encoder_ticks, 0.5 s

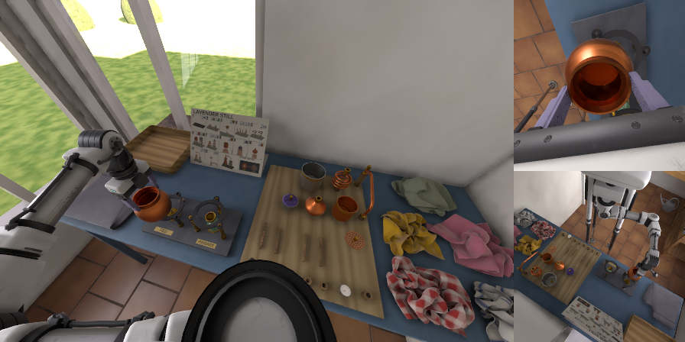R joints -100 91 83 102 -92 -97 102, 569 382 221, 0 0 -100, 97 -24 0, 82. Torso joints 674. Base. Camera 250 2 705, 68 2 -74, 3 -100 0
909,3080,2996,3211,999,949,3204,82,674,0,0,2048

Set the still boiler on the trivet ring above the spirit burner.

976,3067,3030,3166,1022,981,3184,72,671,0,0,2048
